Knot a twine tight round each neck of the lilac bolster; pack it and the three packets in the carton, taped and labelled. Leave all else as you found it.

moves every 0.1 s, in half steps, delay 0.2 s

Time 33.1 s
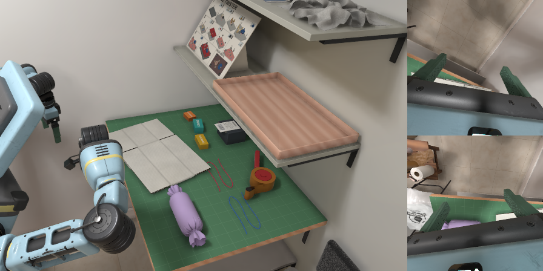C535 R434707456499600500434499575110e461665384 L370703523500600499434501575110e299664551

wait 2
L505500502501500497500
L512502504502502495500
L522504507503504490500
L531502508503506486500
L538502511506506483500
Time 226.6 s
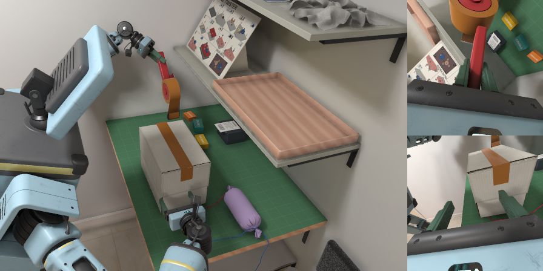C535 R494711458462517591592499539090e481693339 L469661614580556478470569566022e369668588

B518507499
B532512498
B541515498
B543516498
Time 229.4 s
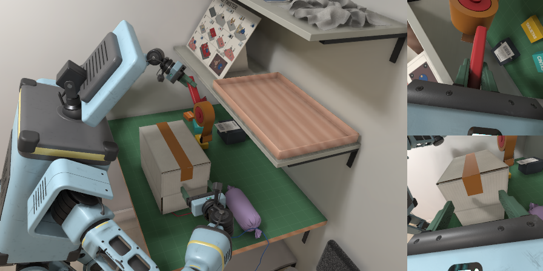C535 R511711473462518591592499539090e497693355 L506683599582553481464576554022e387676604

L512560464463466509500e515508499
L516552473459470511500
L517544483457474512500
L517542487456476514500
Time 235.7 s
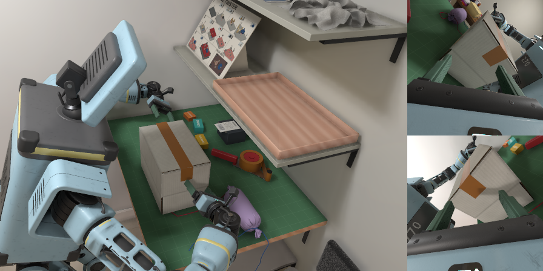C535 R512713475454509588569567529090e500694360 L473718585538518409436434461090e384696600

R498516511467502583500e510500515 L490508478454500583500
R496518512466502581500 L498516482457500586500
R492518514464500582500 L505518483461500589500
R491516516462500587500 L506518483461500589500
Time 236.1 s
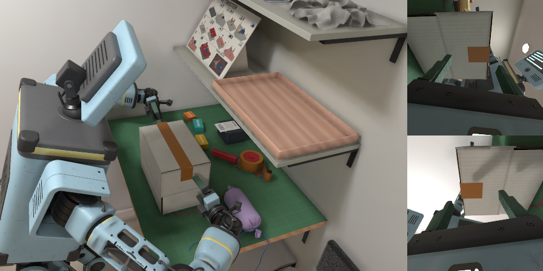C535 R512716477452501588511599505090e503693364 L467717579533502405486401494090e381696600

R489520517461500589500 L504520482461500589500
R485518516461500589500e509496514 L502518478461500589500
R483516517460500587500e509492512 L502516476461500589500
R481516518460500587500e506496511 L501518474461500591500
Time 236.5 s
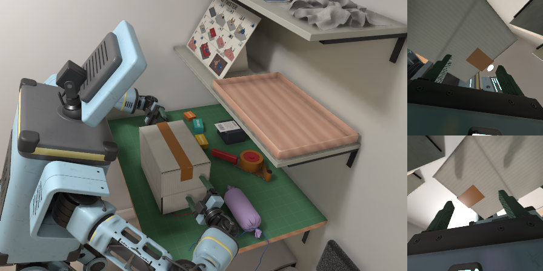C535 R510720481453495588449583478090e505694368 L468721575534494406550417523090e382697600

R482516520463500584500e506498511 L501516474464502586500
R482514521470500569500e507500514 L503514473470502569500
R484510525479500548500e506502515 L507510472479500548500
R484506527488500526500e506504517 L509504471489500528500
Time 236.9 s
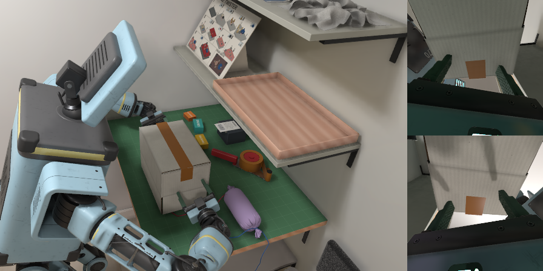C535 R506724485457492590412525461090e506693370 L468724569538491408588475539090e381696600

R488502526e506506515 L509502473
R492500518e504504511 L508500482
R493498511 L507498489
hold
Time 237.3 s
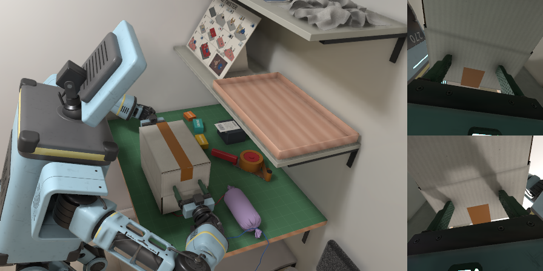C535 R503725490459491591409500459090e508694374 L470726563540491409591501540090e380696600

hold
R495486508502500499500 L501486491
R496472506503500497500 L502472493500500496500
R498458505509500484500 L504460494506500483500
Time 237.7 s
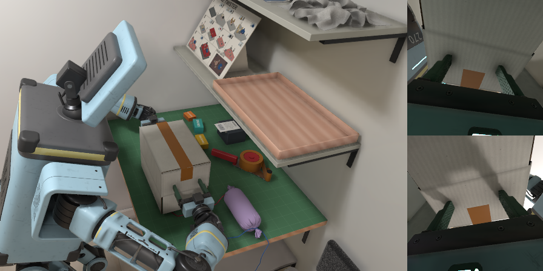C535 R503725491460492591409500460090e508694374 L471726563541492409591501541090e380696600

R500454504514500469500 L507456495513502467500
R500462506519502459500 L509462495518502457500
R500476506521502454500 L509474495519502453500
R500484506521500452500 L509486495520502450500
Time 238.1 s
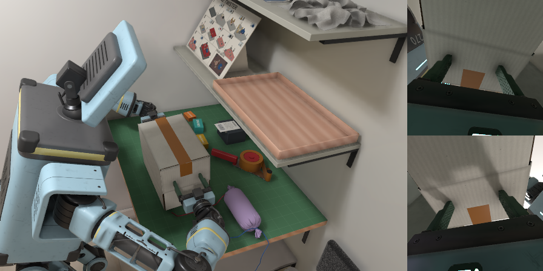C535 R503718491459492591409512460090e508691372 L471719563539492408591488540090e379693601

R500488504522500451500 L509490495520502450500e515504499
R498494505522500451500 L509494495520502450500
R498498505521500452500 L509498495518502451500
R498500505521500452500 L509500495518502451500
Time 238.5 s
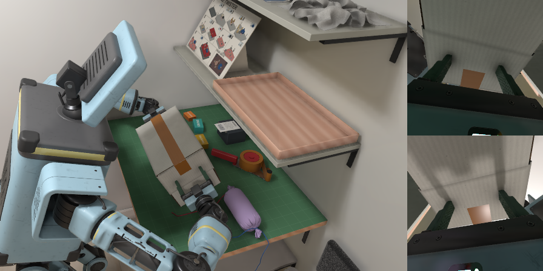C535 R504714491457493590420548466090e507692372 L472715564536493407580452535090e381694601

R497502503521500452500e500506504 L508502493520502450500
R497506503521500452500 L506504493520502450500
R497508503521500452500 L506506493518502451500
R495510504520498450500 L506508493518502451500
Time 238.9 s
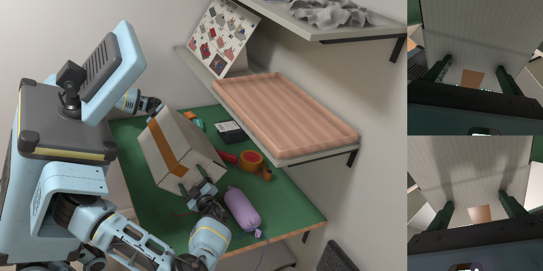C535 R504715491456495590442578476090e507694371 L474715564532495406558422524090e384696600

R495508504520498450500 L506508493518500451500
R493510505518500451500 L504510494518500451500
R492512503518500451500 L504510492518502451500
R494514502518498451500 L504510492517504449500
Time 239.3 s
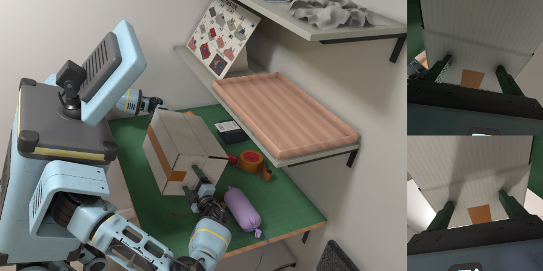C535 R505716490455497589474596490091e505697371 L475717564530498405526404511090e385698599

R494516502518500451500 L504512492517502449500
R492516503517500449500 L504512492518502451500e503508497
R492516503517500449500e497506499 L501510491518502451500e504506499
R492516503518500451500 L501512491517502449500
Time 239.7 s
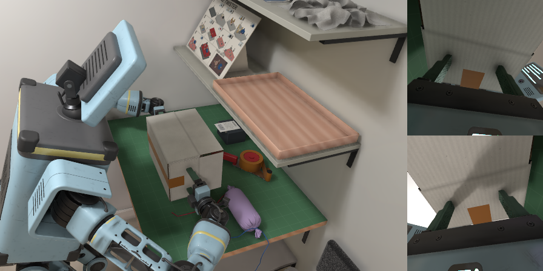C535 R504719490456500590509599504091e504700370 L475720564529501404491401496090e386701598

R492518503516500451500 L501514491517502449500
R492518501515500450500 L501514491518504451500
R492518501515502450500 L500514489518504451500
R492520501517502449500 L498516490517502449500
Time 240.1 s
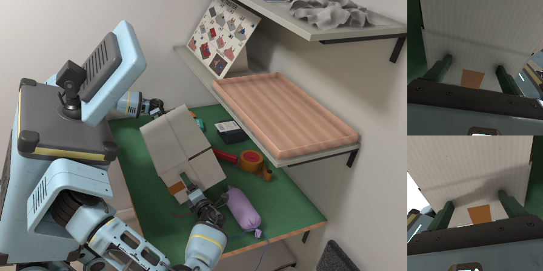C535 R503722489457503590544588518090e502703369 L475723564530504405456412482090e386703597

R492520503517502449500 L498516490515502450500
R492520503515502450500 L498518490518504451500
R492522501515502450500 L498520488518504451500
R492526501516502451500 L498524488517504449500
